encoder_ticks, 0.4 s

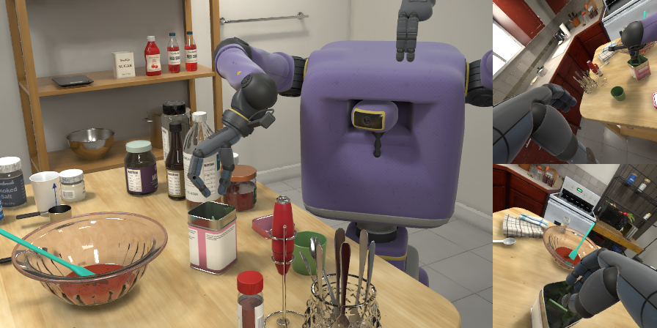R joints 119 19 -119 58 77 -77 103, 720 -261 159, 20 7 -98, 51 -86 4, 14, tips 17 25 106, 26 55 107, 7 55 107. L joints 139 20 -83 90 94 -99 70, 471 62 384, 0 0 -100, -100 0 0, 83, tips 17 11 104, 26 -92 107, 7 -92 107. Torso joints 298. Camera 1648 89 552, -90 -28 -33, -29 96 -2
3402,2263,696,2712,2926,1176,3225,14,17,25,106,26,55,107,7,55,107,3632,2281,1105,3074,3120,925,2848,83,17,11,104,26,-92,107,7,-92,107,298

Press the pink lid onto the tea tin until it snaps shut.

3414,2257,711,2691,2934,1158,3199,14,17,25,106,26,56,107,7,56,107,3632,2281,1104,3073,3119,926,2848,83,17,11,104,26,-92,107,7,-92,107,298
